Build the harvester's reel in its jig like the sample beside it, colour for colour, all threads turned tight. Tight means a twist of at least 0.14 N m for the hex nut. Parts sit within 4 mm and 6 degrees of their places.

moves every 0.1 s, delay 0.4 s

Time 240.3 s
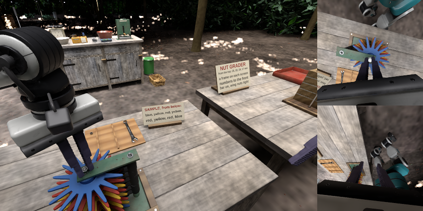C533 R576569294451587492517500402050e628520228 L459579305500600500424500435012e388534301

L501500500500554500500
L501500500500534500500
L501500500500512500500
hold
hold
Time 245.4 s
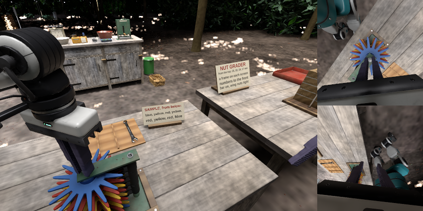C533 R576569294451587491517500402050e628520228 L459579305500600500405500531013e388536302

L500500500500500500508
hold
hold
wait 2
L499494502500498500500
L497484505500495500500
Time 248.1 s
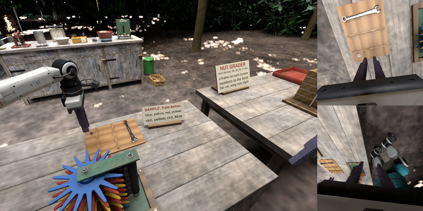C533 R576569294451587492517500402050e628520228 L424609374500600498534498406021e393545306

hold
hold
hold
L502500502500506500500
L503500503500512500500
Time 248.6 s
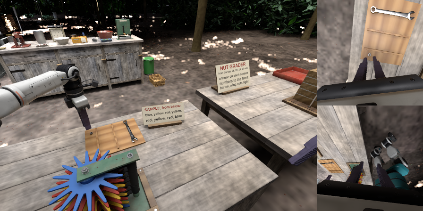C533 R576569294451587492517500402050e628520228 L418617386500600499568499427021e402547313

L503500503500513500500
L502500502500510500500
L502500501500506500500
L501500501
hold
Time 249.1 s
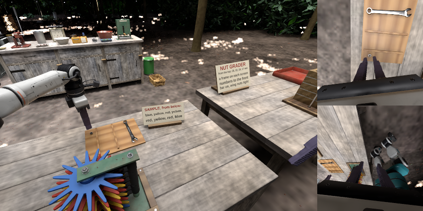C533 R576569294451587492517500402050e628520228 L419617387500600500559500419021e403547313

hold
L500509500
L500518500
L500523500
L500523500
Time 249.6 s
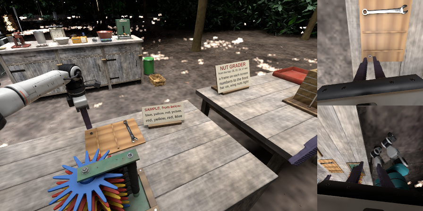C533 R576569294451587492517500402050e628520228 L419617387500600500553500415021e404547314

L500519499
L500513500501501500500
L500506500
L500502500500500500479
hold
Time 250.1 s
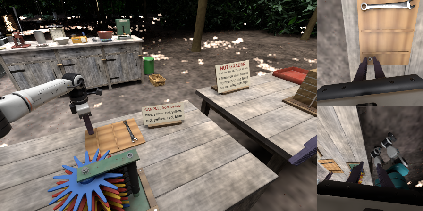C533 R576569294451587492517500402050e628520228 L419626387500600499553499415021e405551314

hold
hold
L500498500
L502488497500498500500
L507476493500494500500
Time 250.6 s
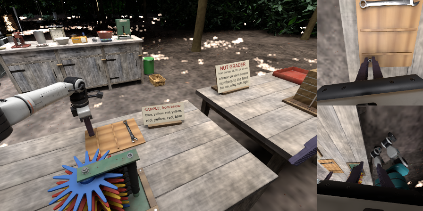C533 R576569294451587492517500402050e628520228 L419630387500600500552500415014e405552314

L518470481500485500500
L528469469500476500500
L533468463499472500500
L535468461499470499500
L535468460499469499500
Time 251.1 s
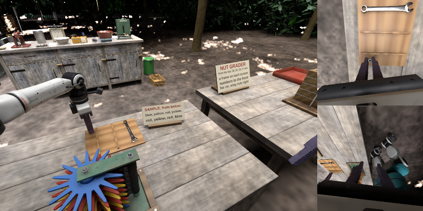C533 R576569294451587491517500402050e628520228 L421624386500600500556500417013e403550313

L535467461499470499500
L536467461498470500500e500489501
L536468461498470500500
L536468461499470499500
L536468461499469499500
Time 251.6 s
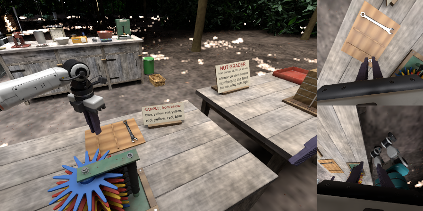C533 R576569294451587491517500402050e628520228 L440605365500600501592501461013e393545306

L537468461499469500500
L537469460498469500500
L538470460499469499500e519479513
L537471460499470499500e521467511
L534475463499472500500e524469511
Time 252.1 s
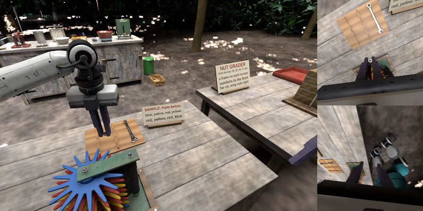C533 R576569294451587491517500402050e628520228 L459588343500600501599500517013e394540307

L531479467499475499500e524474509
L524484474499480499500e517475504
L517489481499485499500e512477500
L509494490499492500500e507487500
Le502495500
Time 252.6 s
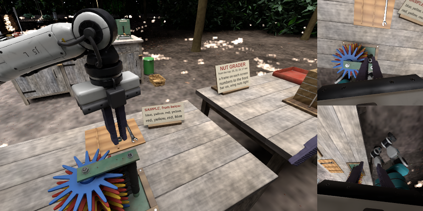C533 R576569294451587491517500402050e628520228 L478573323499600501575500566013e405528314

hold
hold
L501508500
L500515501
L500516501
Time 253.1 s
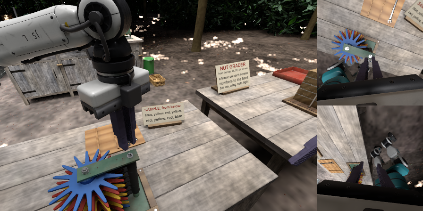C533 R576569294451587492517500402050e628520228 L484569316500600500562500579013e411519315

L500513501500500499500
L500510500
L500507500
L500506500
L500505500
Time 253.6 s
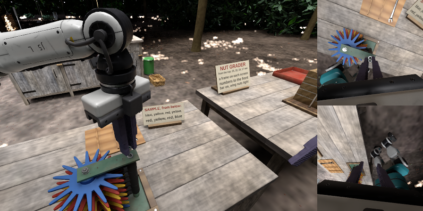C533 R576569294451587491517500402050e628520228 L484574316500600500562500579013e411521315

L500503500
L500501500
hold
hold
L500501500500524500500
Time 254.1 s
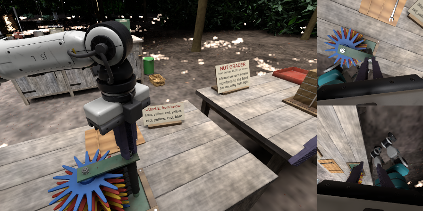C533 R576569294451587492517500402050e628520228 L484578316500600500562500579013e410523316

L500501501500549500500
L501501501500558500500
L501501501500559500500
L501501500500559500500e501503501
L501501500500559500500
L501501500500559500500
L501501500500559499500
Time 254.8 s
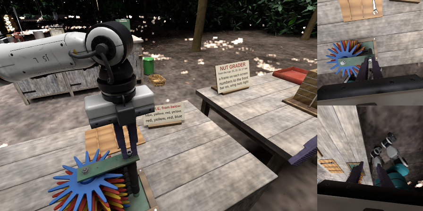C533 R576569294451587492517500402050e628520228 L484578316500600500595500532013e410526317

L501501500500559499500
L501501500500559500500
L501500499500559500500e501498500
L501500499499559500500e497493498
L500500499499559500500
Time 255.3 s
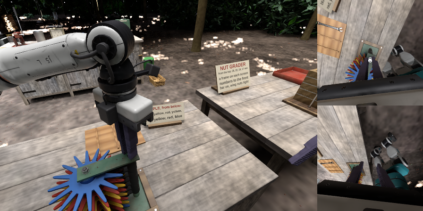C533 R576568294451587492517500402050e628520228 L484578316500600500571500430013e411529317

L500500499500558500500
L500500499500558500500e499500500
L500500499500559500500e499496499
L500500500500559500500
L500500500500559500500e502504501
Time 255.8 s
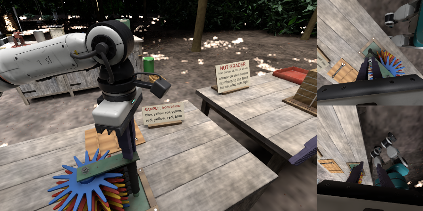C533 R576568294451587491517500402050e628520228 L484578316500600500468500405012e411529318

L500500500500558500500e499497499
L500500500500558500500e500496499
L500500500500559500500
L500500500500559500500e501504501
L500500500500558500500
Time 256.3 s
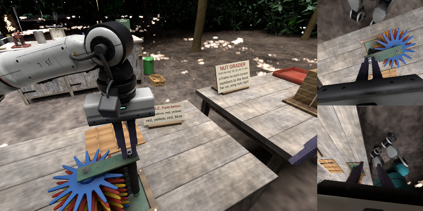C533 R576569294451587491517500402050e628520228 L484578316500600500401500486012e411530318

L500500501500556500500
L500500500500546500500
L501500500500533500500
L501500500500518500500
hold
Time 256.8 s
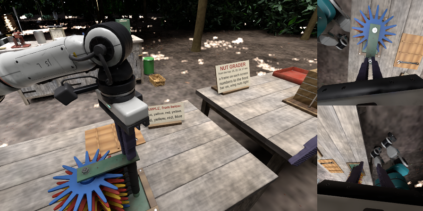C533 R576569294451587492517500402050e628520228 L484578316500600500443500582012e411531318

hold
L501500500500500500510
L501500500500500500509
hold
hold
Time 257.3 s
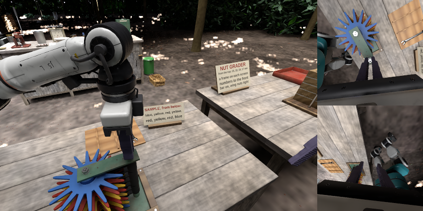C533 R576569294451587492517500402050e628520228 L484578316500600500492500600012e412534318

L500500500500495500500
L500500500500475500500e497493498
L500499500500453500500
L500499500500443500500
L500500500500442500500
L500500500500442500500
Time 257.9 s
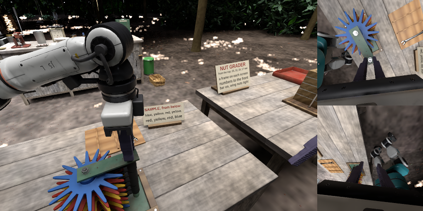C533 R576569294451587492517500402050e628520228 L484578316500600500489500599021e412534318

L500500500500441500500e499492498
L500500500500441500500
L500500500500442500500
L500500500500442500500e498493498
L500500500500441500500
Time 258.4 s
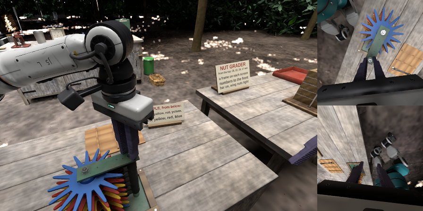C533 R576569294451587492517500402050e628520228 L484578316500600500410500544021e411530318

L500500500500441500500
L500500500500441499500e497494497
L500500500500442499500
L500500500500442500500
L500500500500442500500e499491497
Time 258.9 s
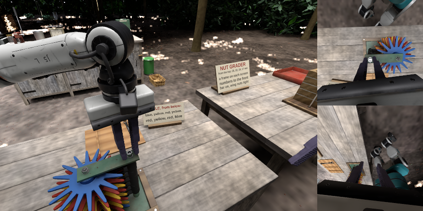C533 R576569294451587492517500402050e628520228 L484578316500600500420500439021e411526317

L500500500500441500500
L500499500500441500500
L500500500500442500500
L500500500500442500500e499491497
L500500500500442500500
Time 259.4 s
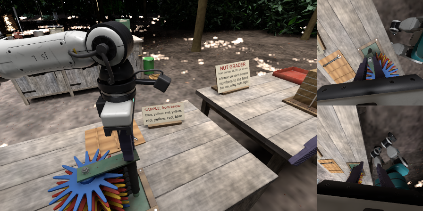C533 R576569294451587491517500402050e628520228 L484578316500600500519500402021e410522315

L500500500500441500500
L500500500500442500500
L500500500500446500500e500491496
L500500500500454500479
L501499500500472500500
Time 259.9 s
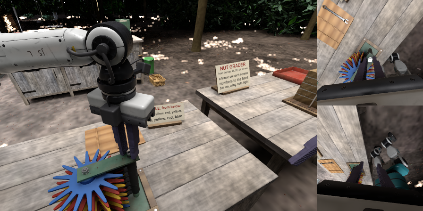C533 R576569294451587492517500402050e628520228 L484578316500600500596500473021e409518314

L500500500
hold
hold
hold
L500500500500504500500
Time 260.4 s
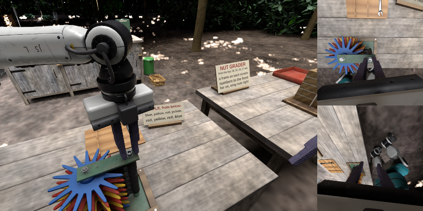C533 R576569294451587492517500402050e628520228 L484578316500600500582500557021e409515312

L500500500500524500500
L500500500500547500500
L500500500500557500500e501506503
L500500500500558500500
L500500500500558500500
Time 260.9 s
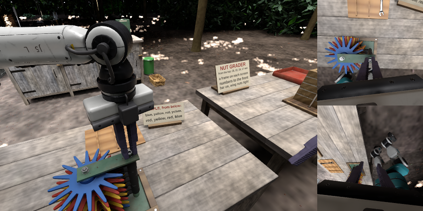C533 R576569294451587492517500402050e628520228 L484578316500600500583500555012e409515312

L500500500500558500500
L501500500500559500500e500505502
L501500500500559500500
L501500500500558500500
L501500500500558500500
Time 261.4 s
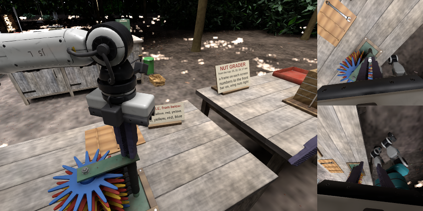C533 R576569294451587492517500402050e628520228 L484578316500600500592500460012e409519314

L501500500500559500500e501506502
L501500500500559500500
L501500500499558500500
L501500500499558500500e502505502
L501500500500559499500
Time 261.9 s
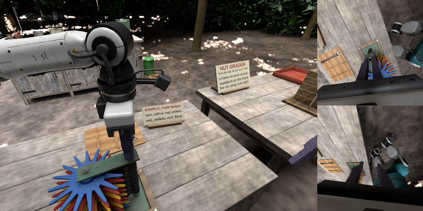C533 R576569294451587491517500402050e628520228 L484578316500600500505500400012e410523316

L501500500500559499500
L501500500500559500500
L501500500500558500500e503505502
L500500500500558500500
L500500500500555500500
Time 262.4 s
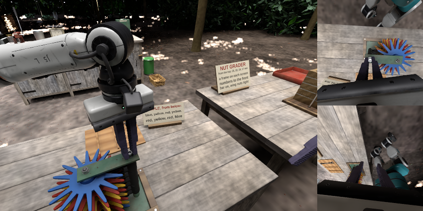C533 R576569294451587492517500402050e628520228 L484578316500600500413500451012e410527317

L500500500500534500500
L500500500500512500500
hold
hold
L500500500500499500510
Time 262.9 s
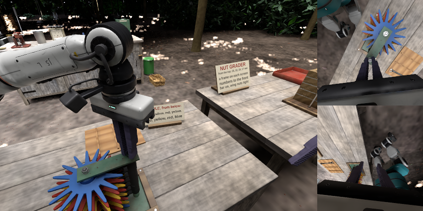C533 R576569294451587492517500402050e628520228 L484578316500600500416500555012e411531318

L500500500500500500509
L500500500500500500500
hold
L500500500500496500500
L500500500500475500500e498493498
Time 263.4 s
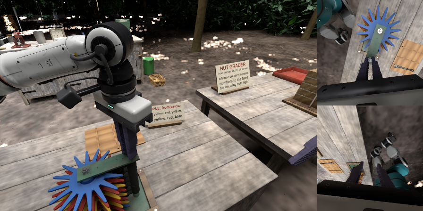C533 R576569294451587492517500402050e628520228 L484578316500600500422500563012e411531318

L500500500500453500500
L500499499500444500500
L500500499500442500500
L500500500500441500500e498493498
L500500500500441500500
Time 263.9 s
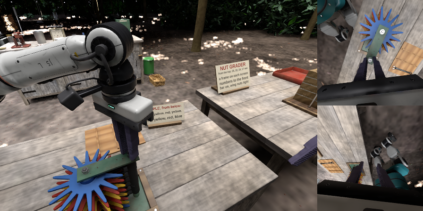C533 R576569294451587491517500402050e628520228 L484578316500600500413500550021e411530317

L500500500500442499500
L500500500500442499500e498493497
L500500500500441500500
L501500500500441500500
L500500500500442500500e499494498
